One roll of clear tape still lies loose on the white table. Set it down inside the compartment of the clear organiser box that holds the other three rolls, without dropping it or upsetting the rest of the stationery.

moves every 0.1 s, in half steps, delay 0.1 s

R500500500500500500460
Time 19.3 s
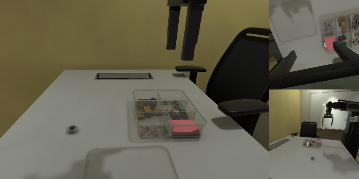C524 R526523355500600501491499600110e539456333

R492500504500506500460
R479500512500514500460
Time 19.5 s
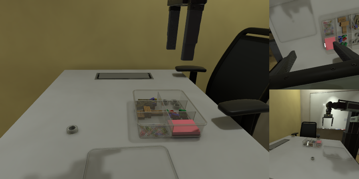C524 R526523355500600501491499600110e539456333

R462500519500522500500
R449500525500530500475
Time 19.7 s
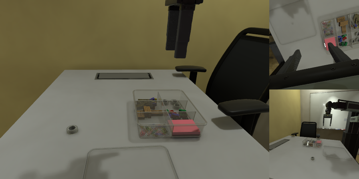C524 R524523357500600500497500600070e537456334

R442500527500536500500
R438500528500538500500
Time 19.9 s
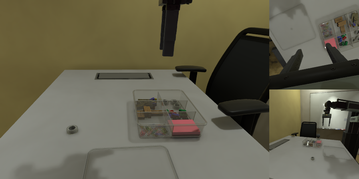C524 R518523359500600500509500600070e533456337

R439500526500538500500
R437500525502538501500
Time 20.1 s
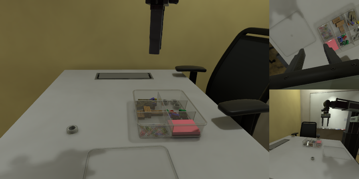C524 R512523362500600500523500597056e527456340

R437500524502538501500
R437500524499538502500
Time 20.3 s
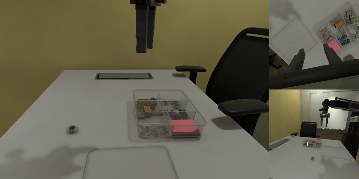C524 R505523365500600501536499593056e521456343

R436500523499536502500
R434500522500536500500
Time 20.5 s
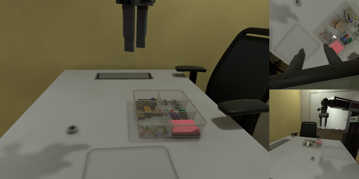C524 R499523367500600500548500587056e515456346

R433500518502538501500
R433500518502538501500
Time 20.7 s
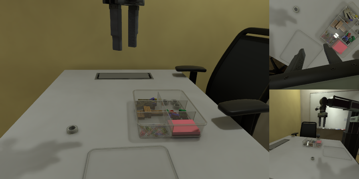C524 R491523369501600500560500580056e508456349

R433500518499536502500
R431500517499536502500
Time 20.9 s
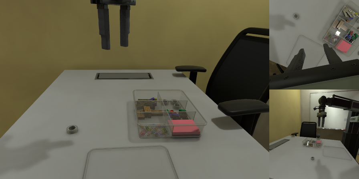C524 R485523371500600500570499571056e502456350

R432500513500538500500
R430500513502538501500
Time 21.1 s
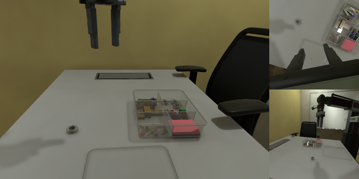C524 R478523373500600500579500561056e495456353

R429500512502538501500
R429500512500538500500
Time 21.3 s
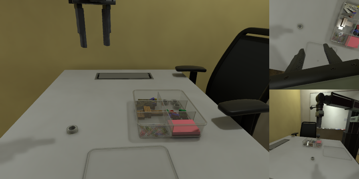C524 R470523374500600500587500550056e488456354

R427500510499538502500
R426500507499536502500
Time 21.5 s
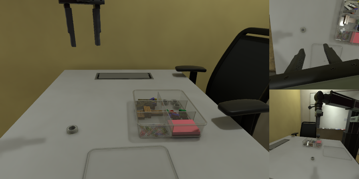C524 R463523375501600500593499537056e481456356

R430500506502534501500
R435500506502532501500
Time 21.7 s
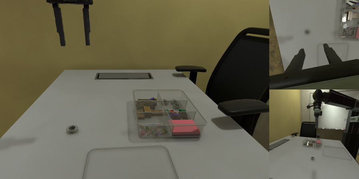C524 R455523376500600500597500525056e474456358

R446500503500528500500
R460500501499520502500
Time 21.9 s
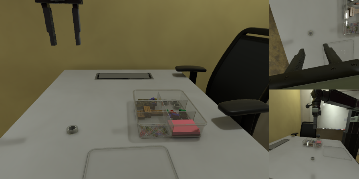C524 R449523376501600500599499514056e468456358

R475500500499512502500
hold
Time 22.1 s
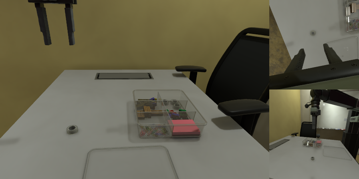C524 R445523377500600500600500508056e463456359

hold
hold
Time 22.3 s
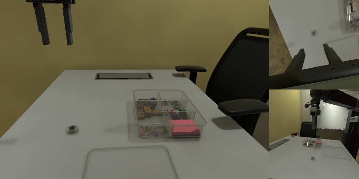C524 R444523377500600500600500506056e462456359

hold
hold
R500504500
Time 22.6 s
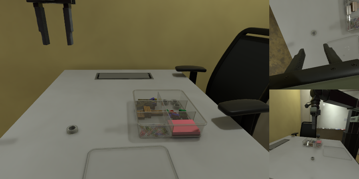C524 R444523377500600500600500506056e463456359

R500512500e498514499
R500524500e498524499
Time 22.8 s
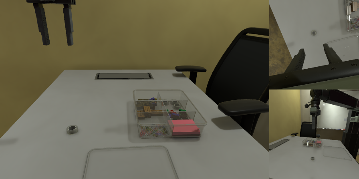C524 R444524377500600500600500506056e463457359

R500532500e498532499
R500540500e500538500
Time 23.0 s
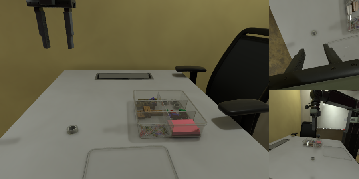C524 R444527377500600500600500506056e463459359

R500548500e500544500
R500556500e500546500
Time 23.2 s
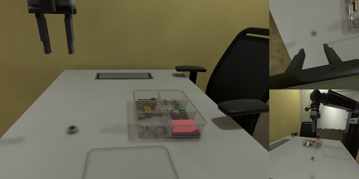C524 R444531377500600500600500506056e463463359

R500560500e501546498
R500560500e500546500
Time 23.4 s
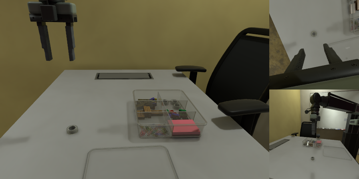C524 R444536377500600500600500506056e463468359

R500558500e498546499
R500560500e500546500
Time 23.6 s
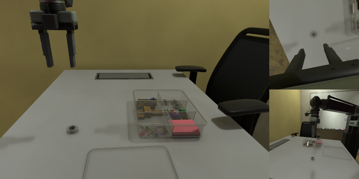C524 R444541377500600500600500506056e463473359

R500558500e500546500
R500558500e500546500
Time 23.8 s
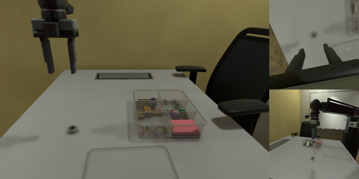C524 R444546377500600500600500506056e463478359

R500558500e500546500
R500558500e500546500
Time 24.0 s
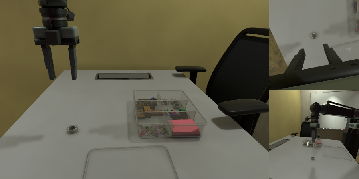C524 R444551377500600500600500506056e463483359

R500558500e500546500
R500558500e500546500
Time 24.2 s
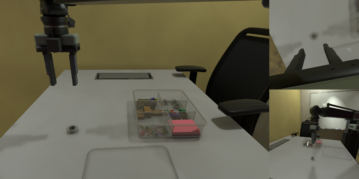C524 R444556377500600500600500506056e463488359

R500558500e501546498
R500558500e501546498
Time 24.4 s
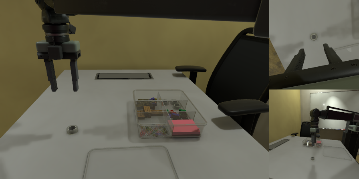C524 R444561377500600500600500506056e463493359

R500560500e501546498
R500558500e501546498
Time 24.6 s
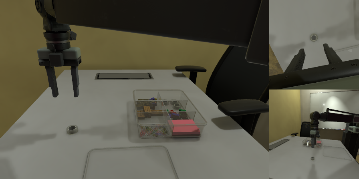C524 R444566377500600500600500506056e463498359

R500560500e501546498
R500560500e501546498
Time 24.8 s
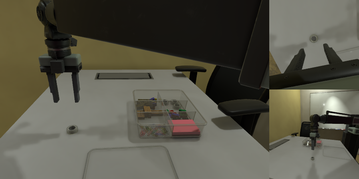C524 R444571377500600500600500506056e463503359

R500560500e501546498
R500558500e500546500
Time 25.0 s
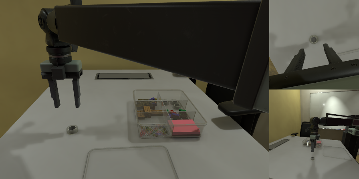C524 R444576377500600500600500506056e463508359

R500558500e500546500
R500558500e501546498
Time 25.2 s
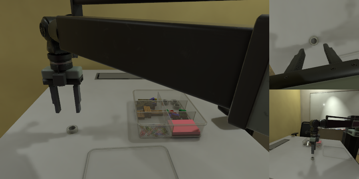C524 R444581377500600500600500506056e463513359

R500556500e501546498
R500550500e501546498
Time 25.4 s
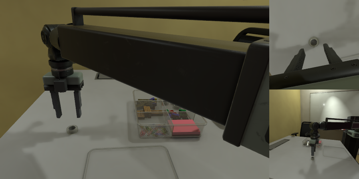C524 R444586377500600500600500506056e463518359

R500542500e500542500
R500528500e501530498
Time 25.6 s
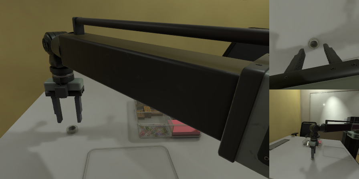C524 R444591377500600500600500506056e463523359

R500514500e501514498
hold
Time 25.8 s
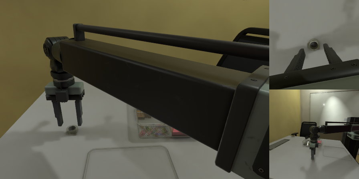C524 R444594377500600500600500506056e463526359

hold
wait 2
R502500507
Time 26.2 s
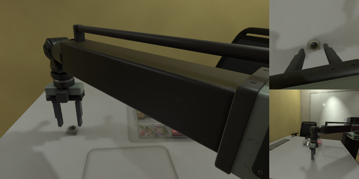C524 R444594377500600500600500506056e463527359

R501500511
R501500509
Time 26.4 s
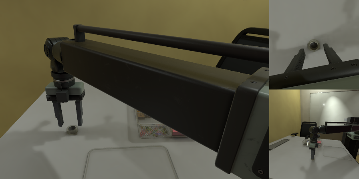C524 R445594377500600500600500506056e463527360

hold
hold
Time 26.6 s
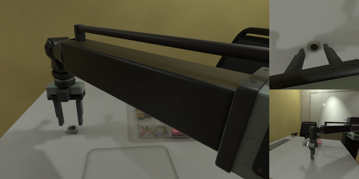C524 R445594378500600500600500506056e463527361

hold
R500504500
R500516500e499516497
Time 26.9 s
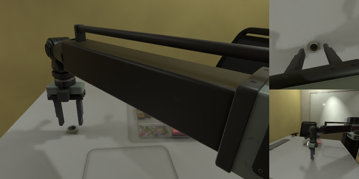C524 R445594378500600500600500506056e463527361

R500530500e499530497
R500532500e499532497
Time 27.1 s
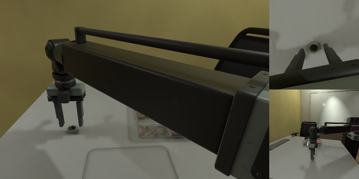C524 R445596378500600500600500506056e463528361

R500522500e498522499
hold
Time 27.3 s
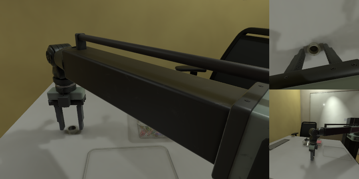C524 R445599378500600500600500506056e463532361

hold
R500498500500500500480
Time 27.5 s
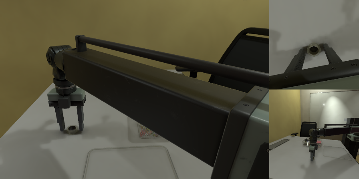C524 R445600378500600500600500506056e463533361

hold
hold
hold
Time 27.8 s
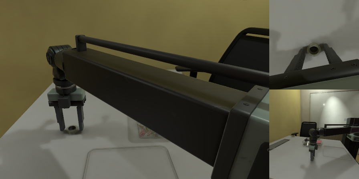C524 R445600378500600500600500506049e463533361

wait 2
R500498500500500500496
R500488500e498490499
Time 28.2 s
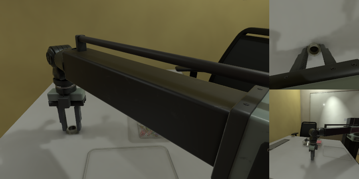C524 R445600378500600500600500506039e463533361

R500472500e498474499
R500456500e499460497
